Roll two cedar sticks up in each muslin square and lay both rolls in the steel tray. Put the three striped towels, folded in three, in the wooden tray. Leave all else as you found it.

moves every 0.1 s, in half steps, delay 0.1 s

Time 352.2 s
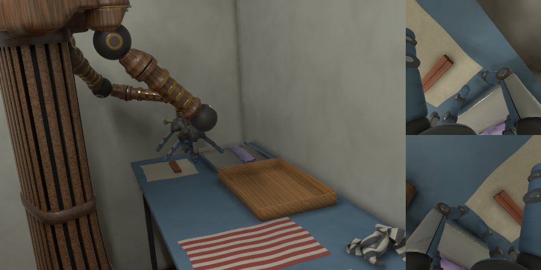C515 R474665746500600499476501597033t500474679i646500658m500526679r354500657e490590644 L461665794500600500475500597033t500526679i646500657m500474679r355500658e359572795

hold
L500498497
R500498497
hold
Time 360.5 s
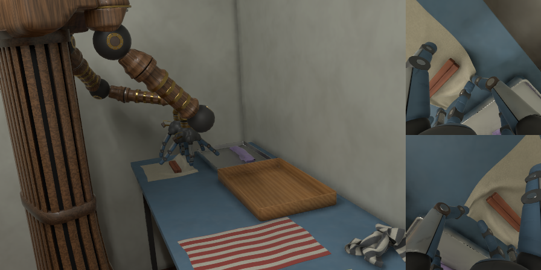C515 R469668747500600500476500597034t500473679i643500660m500527679r355500658e487591644 L457668789500600500476500597000t500509680i615500677m500491680r385500677e356574794

R512508497t500501500m500499500 L508508499
R512508497 L510508500
R512506497 L510506500
R510504498 L507504501
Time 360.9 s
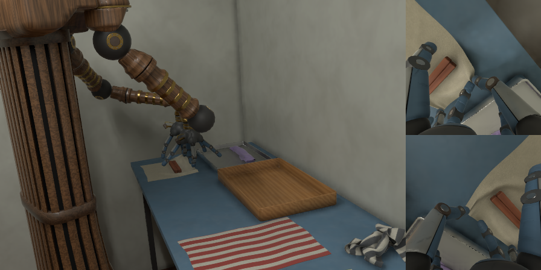C515 R472670747500600500476500597032t500474679i643500660m500526679r354500658e488591644 L460670790500600500476500597000t500509680i616500677m500491680r385500677e358574793

R505504497 L503502500
L501500498
R501498496
hold
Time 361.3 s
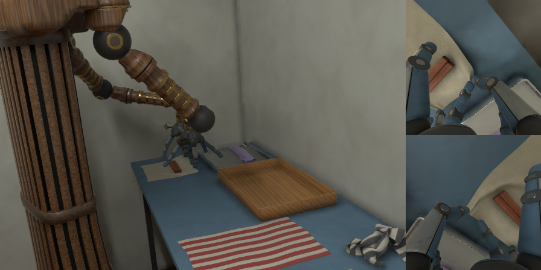C515 R473671747500600500476500597032t500474679i643500660m500526679r354500658e488591644 L460671790500600500476500597000t500509680i616500677m500491680r385500677e359575793

hold
R498502499t500502500i503500497m500497500
R498504499t500503499i502500498m500495498r501500501
R500508497t500502500i503500497m500498500r499500500 L500498497
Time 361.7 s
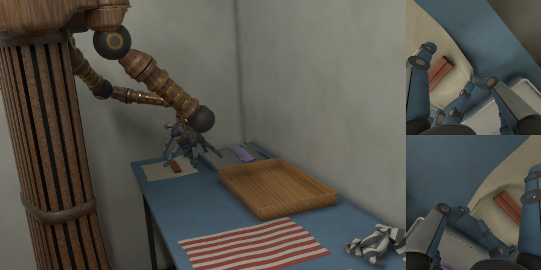C515 R473672747500600500476500597027t500476678i643500661m500523678r354500658e488591644 L460671790500600500476500597000t500509680i616500677m500491680r385500677e359575793

R501510498t500503499i502500498m500495498r501500501
R500512500t500507497i499500501m500489495r505500504
R500510500t500500501i505500496m500501501r500500499
R500510500i505500496r495500496
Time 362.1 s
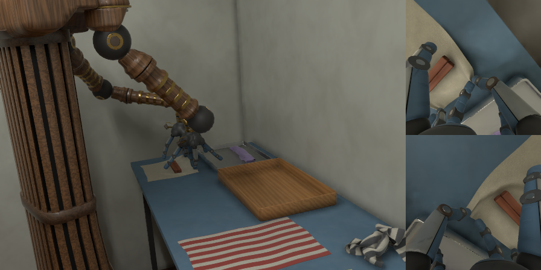C515 R473674748500600500476500597017t500481677i642500661m500517676r361500663e487592645 L460671790500600500476500597000t500509680i616500677m500491680r385500677e359575793

R498510499t500496502r495500496
R500512497r495500496
R500510497r497500497
R500508497
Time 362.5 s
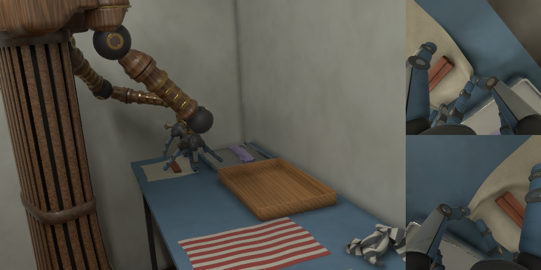C515 R473677748500600500476500597026t500477679i646500658m500523679r356500659e486592645 L460671790500600500476500597000t500509680i616500677m500491680r385500677e359575793

R500506497r497500497
hold
Rm500501500
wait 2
R498502499t500504500m500496500r497500498
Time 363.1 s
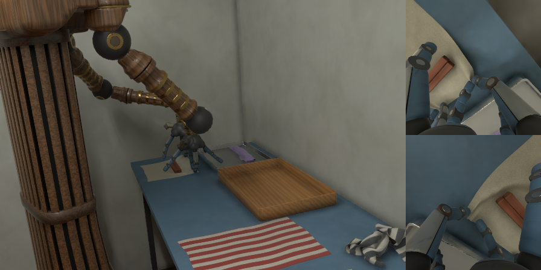C515 R473678748500600500476500597026t500477678i646500658m500523678r357500660e486592645 L460671790500600500476500597000t500509680i616500677m500491680r385500677e359575793

R499502502
R499502502t500504500m500496500
R499502502t500504501m500496501
R499502502m500496501
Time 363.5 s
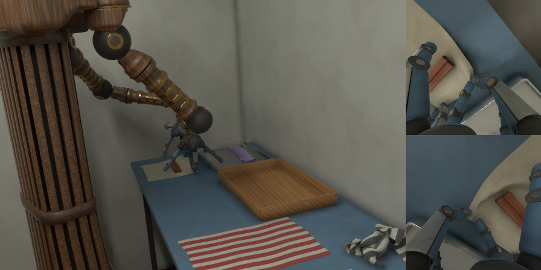C515 R473678749500600500476500597016t500483678i646500658m500518678r355500658e485592646 L460671790500600500476500597000t500509680i616500677m500491680r385500677e359575793

Rt500504501m500496501
R500502500t500505500m500495500
R499502502t500505500m500495500
R499504502t500505500m500495500
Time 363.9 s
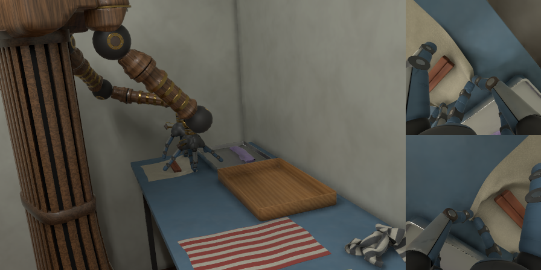C515 R472677749500600500476500597004t500489679i646500658m500512679r354500657e485592647 L460671790500600500476500597000t500509680i616500677m500491680r385500677e359575793

R497502500t500504500m500495500
Rt500501500m500499500
R500504497t500509495i497500502m500487493r503500503
Rt500517489i493500506m500476484r507500506
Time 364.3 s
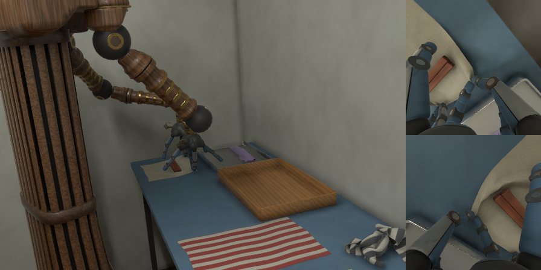C515 R472677750500600500476500597000t500491680i646500658m500510680r354500658e485592647 L460671790500600500476500597000t500509680i616500677m500491680r385500677e359575793

Rt500522486i492500506m500469478r508500506
Ri492500506r508500506
Ri492500506r508500506
Ri492500505r508500505
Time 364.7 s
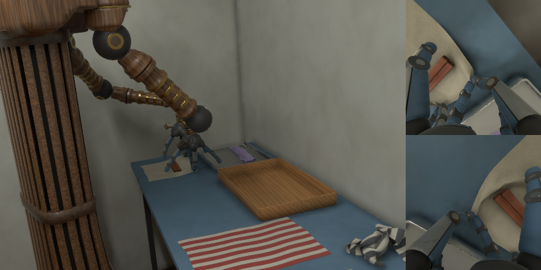C515 R472677750500600500476500597000t500492679i635500666m500509679r365500666e485592647 L460671790500600500476500597000t500509680i616500677m500491680r385500677e359575793

Rt500520487i492500505m500472481r508500505 Lt500478486m500530479
R498498496t500518489i492500505m500475483r508500505 Lt500480487m500527481
R497494497t500517490i492500505m500477485r508500505e506492505 Lt500481488m500526483
R497486497t500516490i491500505m500478485r509500505 Lt500482489m500525484
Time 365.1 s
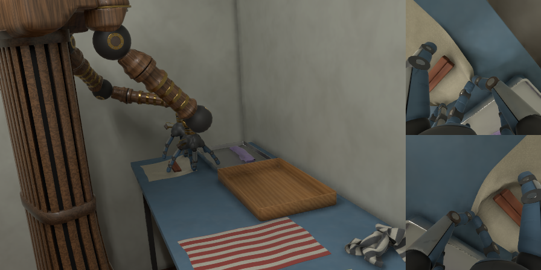C515 R472677750500600500476500597000t500492679i627500671m500509679r373500671e486591647 L460671790500600500476500597000t500509680i616500677m500491680r385500677e359575793

R498480496i491500504m500479486r508500504 Lm500524485
R497480495t500515491i493500503m500479487r506500503 L503498497t500483490m500523485
R495480496m500480487r504500502
R495480496 L500496497m500522486
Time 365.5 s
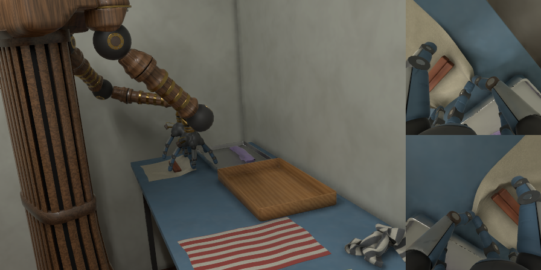C515 R471673750500600500476500597000t500492679i617500676m500509679r382500676e487591647 L461671790500600500476500597000t500509680i616500677m500491680r385500677e359575793

R495482496 L497494497t500484490
R493482497t500514492 L493490497
R491484495m500483489r501500500 L489486494
R488484493t500512493 L487484494
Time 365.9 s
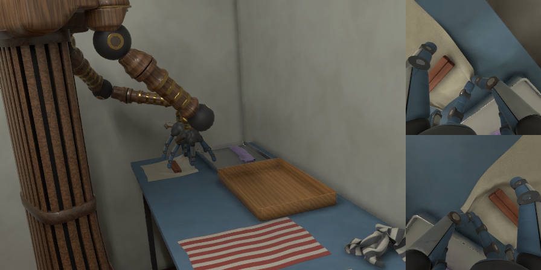C515 R470670750500600500476500597000t500494679i616500677m500507678r384500677e487590646 L460670790500600500476500597000t500509680i616500677m500491680r385500677e358574793

R485486493 L487486494
R484488495 L485488493
R485488493 L484488495
R485488493 L484488495
